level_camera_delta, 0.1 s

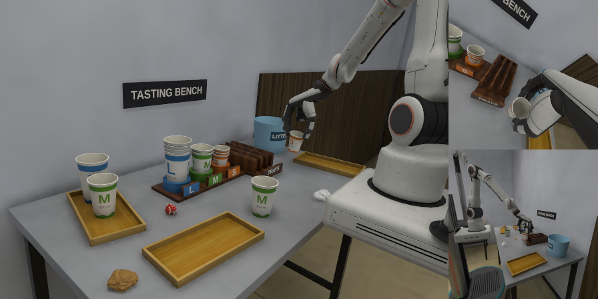R 308 299 1169, 1 100 -1, -62 1 78, 55, tips 21 26 176, 34 102 178, 9 103 178, -14 58 87, -30 57 78. Base. Camera 1271, 2 31 95, 100 -7 0

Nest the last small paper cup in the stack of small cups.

R449492491500492501485t500503500i500499500m500499500r500500500l501500500 B500500500
